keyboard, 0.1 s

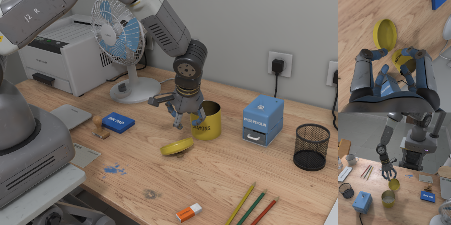R -10 494 789, -11 91 41, 49 -30 82, 44, tips 0 -29 123, 29 0 123, 0 28 123, -28 0 123. Camera 628, -5 51 86, 99 11 0

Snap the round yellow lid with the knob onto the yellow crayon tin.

> a3 f7 s7 q3
